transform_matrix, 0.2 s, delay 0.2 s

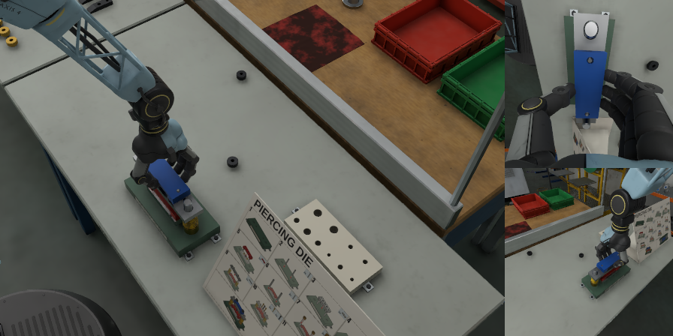R 558 -6 1002, 2 1 -100, 98 20 2, 42, tips 0 -34 175, 30 31 178, 0 31 178, -30 31 178. Base. Camera 389 -820 2118, 26 54 -80, 90 -43 0
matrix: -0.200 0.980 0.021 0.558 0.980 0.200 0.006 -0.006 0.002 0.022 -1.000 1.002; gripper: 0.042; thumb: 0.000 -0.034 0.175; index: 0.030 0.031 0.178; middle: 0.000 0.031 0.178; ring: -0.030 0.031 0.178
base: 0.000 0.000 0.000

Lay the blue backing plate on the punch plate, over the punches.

matrix: -0.201 0.979 0.023 0.557 0.979 0.201 0.005 -0.006 0.001 0.023 -1.000 0.995; gripper: 0.027; thumb: 0.000 -0.017 0.170; index: 0.030 0.022 0.176; middle: 0.000 0.021 0.176; ring: -0.030 0.022 0.176
